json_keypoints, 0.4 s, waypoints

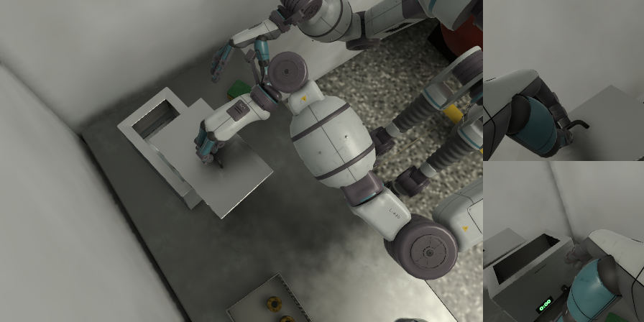R 570 -385 210, 54 53 -65, 70 -71 0, 119, tips 21 -14 152, 30 130 154, 6 130 155. L 761 -237 291, 44 4 -89, -89 -9 -45, 1, tips 22 -48 152, 28 -70 154, 7 -69 154. Camera 880 63 1129, -18 -27 -95, -83 56 0
{"right": {"points": [505.2, -449.1, 287.6, 521.8, -335.3, 210.2, 619.1, -434.6, 209.9], "thumb": [21.4, -13.6, 151.9], "index": [29.9, 129.6, 153.6], "middle": [5.8, 130.3, 154.5]}, "left": {"points": [708.0, -241.6, 397.9, 751.9, -237.5, 285.8, 770.9, -235.6, 295.3], "thumb": [21.8, -47.6, 152.3], "index": [28.2, -69.7, 153.8], "middle": [6.6, -69.0, 154.3]}}

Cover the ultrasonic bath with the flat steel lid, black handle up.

{"right": {"points": [504.9, -449.2, 287.1, 521.5, -335.2, 209.8, 618.8, -434.4, 209.4], "thumb": [21.2, -13.5, 151.9], "index": [30.0, 129.5, 153.6], "middle": [5.7, 130.2, 154.5]}, "left": {"points": [752.8, -363.1, 376.4, 797.8, -356.7, 264.9, 815.4, -353.8, 274.0], "thumb": [25.1, -79.3, 137.7], "index": [28.8, -48.7, 144.5], "middle": [6.6, -57.8, 148.7]}}
